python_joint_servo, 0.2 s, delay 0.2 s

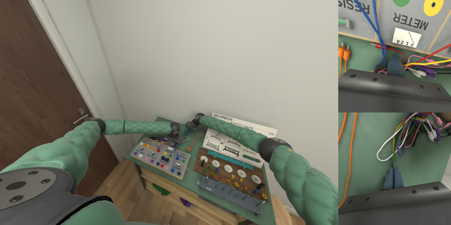R joints 66 10 -94 58 -76 60 -162, 845 139 21, -21 45 -87, -29 82 50, 3. L joints 52 44 -82 102 58 -76 56, 691 201 13, 3 0 -100, 5 100 0, 0. Torso joints 897. Camera 147 35 827, 72 28 -63, 36 -93 0
right.servo_j([1.151, 0.180, -1.644, 1.018, -1.324, 1.042, -2.824])
right.gripper.move(0.003)
left.servo_j([0.909, 0.776, -1.432, 1.776, 1.005, -1.328, 0.981])
left.gripper.move(0.000)
torso.move(0.897)

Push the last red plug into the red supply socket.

right.gripper.move(0.000)
left.servo_j([0.910, 0.779, -1.431, 1.786, 1.006, -1.333, 0.985])
